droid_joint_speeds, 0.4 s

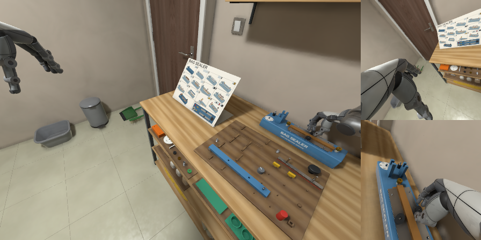R joints 46 87 -63 91 66 -37 42, 664 -614 82, 4 -1 -100, 98 -19 4, 22, tips 16 32 133, 26 71 136, 7 71 135, -11 44 71. L joints 47 112 -12 130 102 -76 48, 473 398 414, 0 0 -100, -100 0 0, 104, tips 9 10 133, 25 -112 135, 6 -113 135, -11 -113 131. Torso joints 660. Base. Camera 139 4 568, 76 5 -65, 6 -100 0

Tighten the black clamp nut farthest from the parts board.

[0.09, 0.08, 0.04, 0.02, 0.39, 0.00, -0.51, 0.68, 0.000, 0.000, 0.001, 0.000, 0.000, 0.000, 0.000, 0.000, 0.000, 0.000, 0.000, 0.000, 0.00, -0.01, 0.01, 0.00, -0.01, -0.01, 0.00, 0.00, 0.000, 0.000, 0.000, 0.000, 0.000, 0.000, 0.000, 0.000, 0.000, 0.000, 0.000, 0.000, 0.000, 0.000, 0.000, 0.000]
